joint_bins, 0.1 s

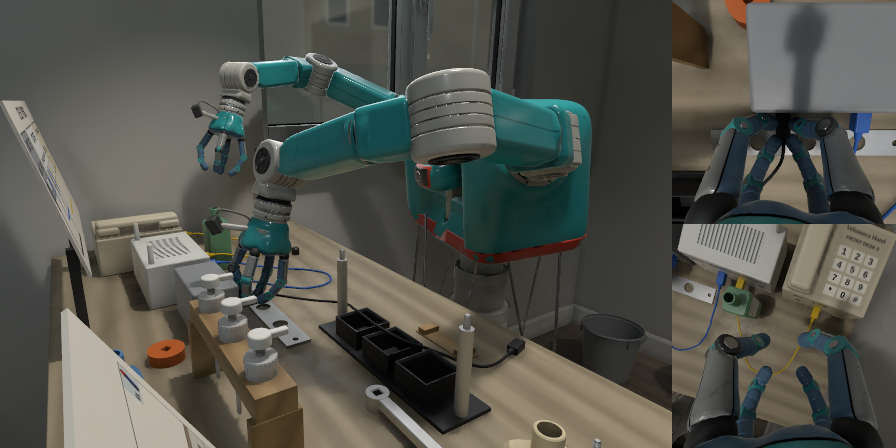R joints 117 50 -98 78 115 -64 145, 601 -139 198, 27 21 -94, -9 -97 -24, 45, tips 0 -29 123, 29 0 124, 0 29 123, -29 0 123. L joints 95 60 -91 101 -98 71 37, 544 249 47, 26 9 -96, 87 -45 19, 15, tips 0 16 123, 18 0 123, 0 -12 122, -11 0 122. Torso joints 300. Base. Camera 551 941 351, -20 -94 -27, -98 21 -1

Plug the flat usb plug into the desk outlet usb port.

128 128 128 128 128 128 128 91 128 128 128 128 128 128 128 128 128 128 128 128 128 129 127 133 118 127 136 0 128 128 128 128 128 128 128 128 128 128 128 128 128 128 128 128
